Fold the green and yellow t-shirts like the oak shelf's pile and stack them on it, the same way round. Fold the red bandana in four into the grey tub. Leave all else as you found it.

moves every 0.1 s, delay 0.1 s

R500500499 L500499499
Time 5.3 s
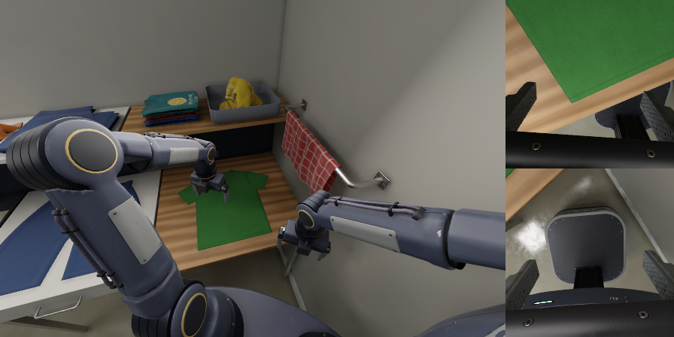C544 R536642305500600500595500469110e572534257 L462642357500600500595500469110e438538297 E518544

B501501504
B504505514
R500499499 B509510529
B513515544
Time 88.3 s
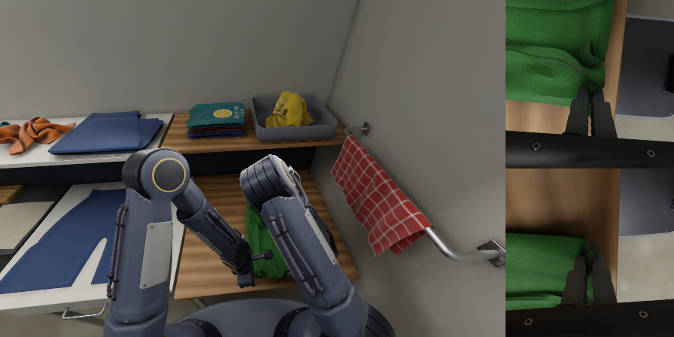C543 R534685305469595498508500400006e508565311 L500686302521598501507500400003e456557309 E495543

hold
hold
hold
hold
L500500499
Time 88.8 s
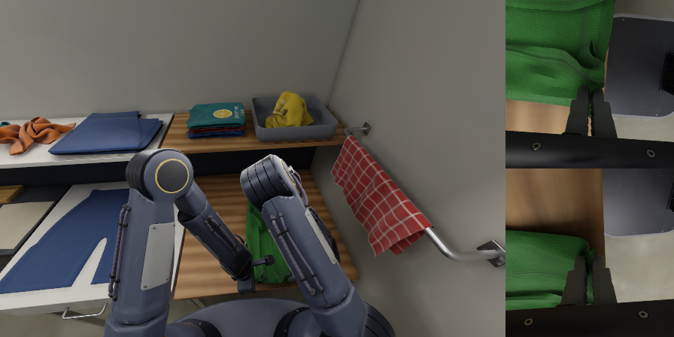C543 R534686302469595498508500400006e508566312 L500686299521598501508500400003e458557309 E495543

hold
R500501499
hold
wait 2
B496500500
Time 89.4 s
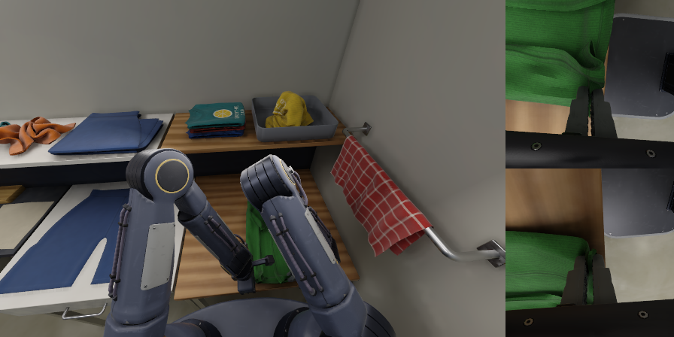C543 R534686302469595498508500400006e508566312 L500686299521598501508500400003e458557309 E495543

B484500500
B468500500
L500499496501500500500 B453500499
B446500499
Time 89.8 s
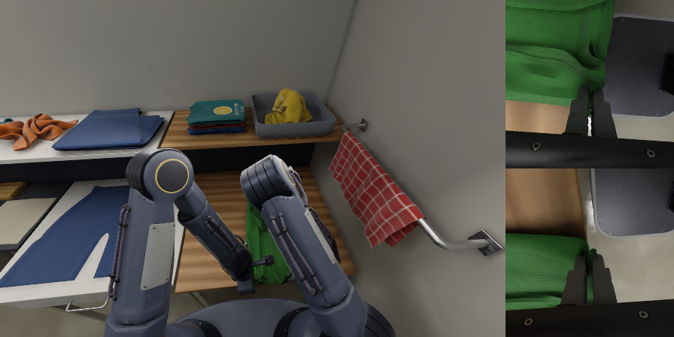C544 R534686301469595497508500400006e508566310 L500686298521598501508499400003e458557307 E495543

B447499500
B453499500
B466499500
B483500500
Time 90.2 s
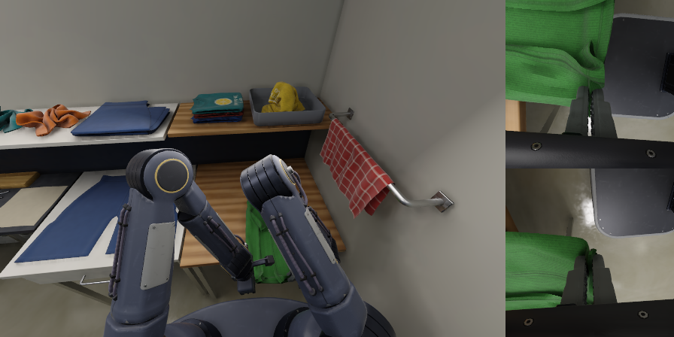C543 R534686302469595498508500400006e508566315 L500686299521598502508500400003e457557312 E495543

hold
hold
R500500501
hold
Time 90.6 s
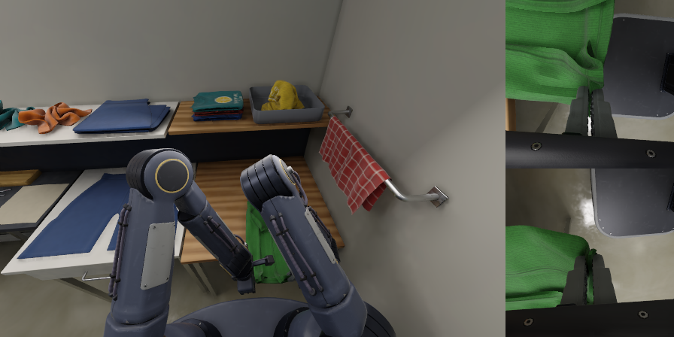C544 R534686302469595498508500400006e508566311 L500686299521598501508500400003e457557309 E495543

hold
hold
hold
R500487504 L499488505e494489490
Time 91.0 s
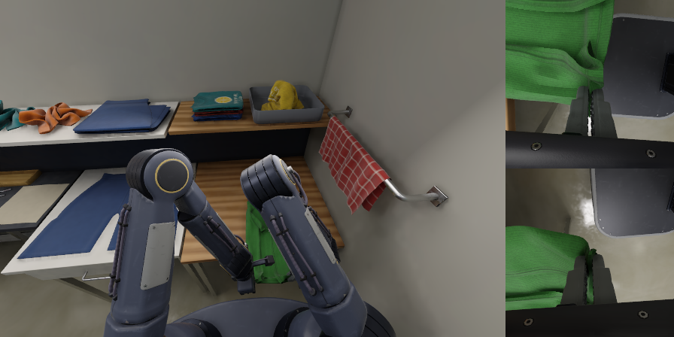C543 R534686302469595498508500400006e508566312 L500686299521598502508500400003e457557309 E495543

R499475510 L499476511e477484487
R499469514 L500470514e461488491
R499472515 L499472514e457497497
R499473517 L498473517
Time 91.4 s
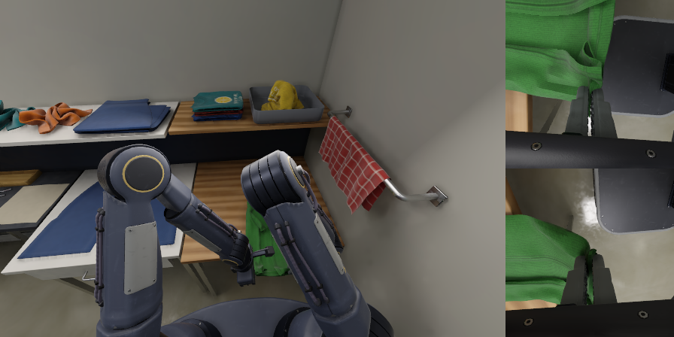C543 R534676307469595498508500400006e509557304 L500677304521598502508500400003e449553306 E495543

R499475517 L498475518
R500476519e496490480 L499475520
R500476522e495494484 L500475521
R499478524e496496489 L500478523
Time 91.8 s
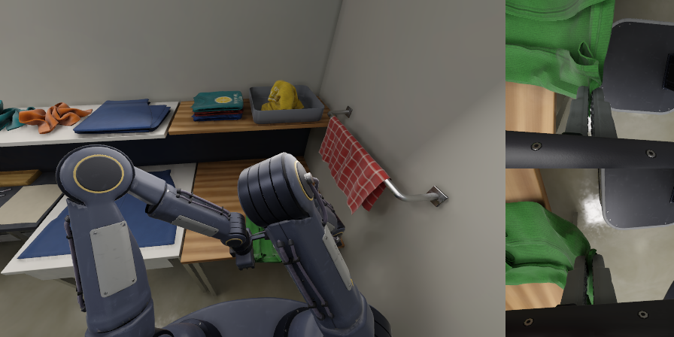C543 R534667313469595498508500400006e509550293 L500667311521598502508500400003e435552303 E495543

R499479525e498498494 L500480525
R500483526e498501499 L499483526
R500486527e499503504 L499486527
R499489529e500505508 L499489529
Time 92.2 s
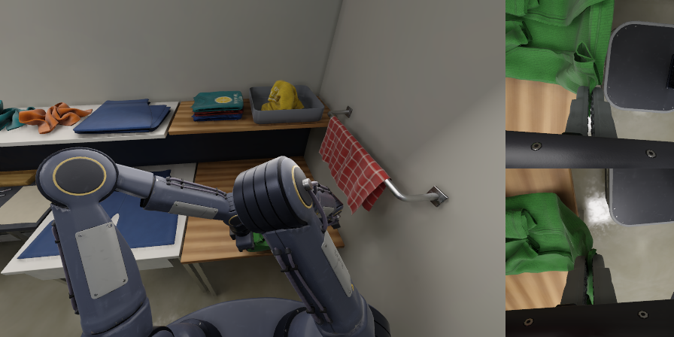C543 R534658325469595498508500400006e508549290 L499658323521598502508500400003e428553303 E495543

R499491527e500505510 L499491528
R499494518 L499494518
R500498506 L500498506
hold
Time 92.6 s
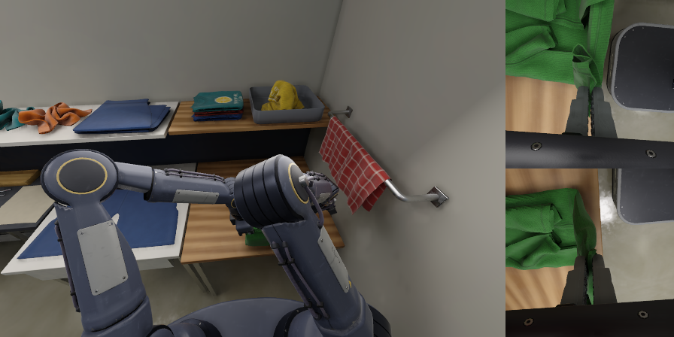C543 R533655334469595497508500400006e507551293 L499655332521598501508500400003e426556304 E495543

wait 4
L500500499
hold
hold
hold
B501500500
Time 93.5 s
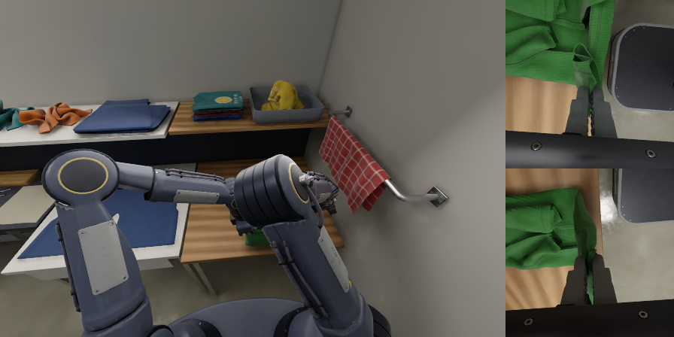C543 R533655335469595498508500400006e508551293 L499655332521598502508500400003e426556305 E495543

B509500500
B524500500
B539500500
B551500499
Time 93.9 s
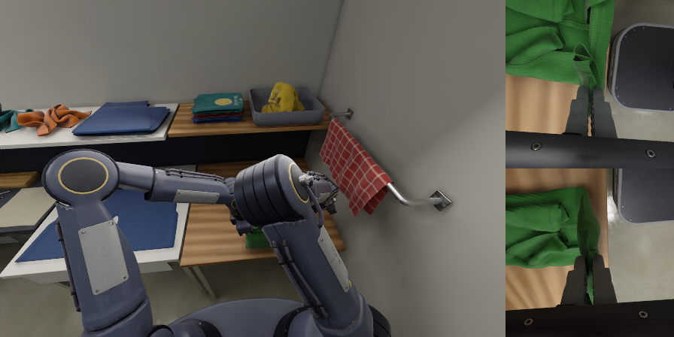C543 R533655335469595498508501400006e508551293 L499655333521598502508501400003e426556304 E495543

B554500499
B551500499
B541500500
B526500500
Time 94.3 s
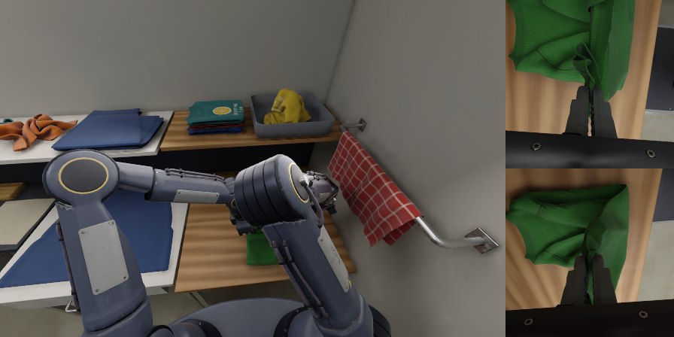C544 R533656334469595497508500400006e508551292 L499656332521598501508500400003e426556304 E495543

hold
hold
hold
hold
